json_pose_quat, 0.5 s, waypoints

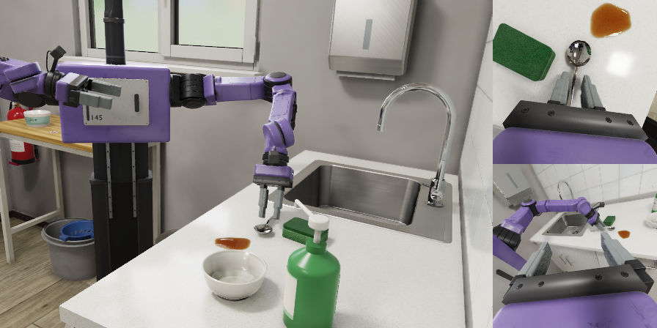R 353 -1 1203, 15 97 -19, 97 -18 -17, 94. L 557 379 941, 41 -19 -89, -55 -83 -8, 27. Camera 1435 57 1348, -92 27 -29, 26 96 5
{"right": {"position": [0.353, -0.001, 1.203], "rotation": [0.456, -0.627, -0.447, -0.446], "gripper": 0.094}, "left": {"position": [0.557, 0.379, 0.941], "rotation": [0.031, 0.928, -0.289, 0.233], "gripper": 0.027}}

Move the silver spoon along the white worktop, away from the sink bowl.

{"left": {"position": [0.557, 0.380, 0.921], "rotation": [0.031, 0.928, -0.290, 0.233]}}
